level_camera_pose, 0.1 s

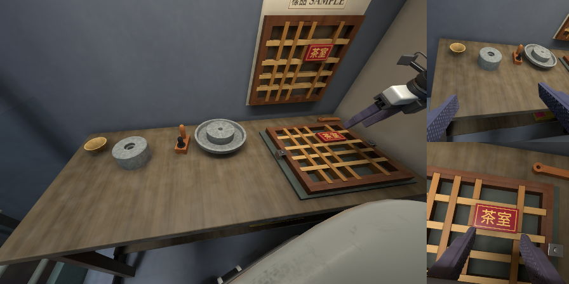R 531 301 432, -5 92 39, 99 -1 14, 70. L -389 118 -45, 21 55 81, 93 -37 1, 128. Base. Head -26 42. Camera 1250, 0 67 74, 100 0 0
R633575358495592539599499514070 L403530239521555581593463501128 B500500500 E500500

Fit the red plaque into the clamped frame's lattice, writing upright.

R635569348493587549599500514070
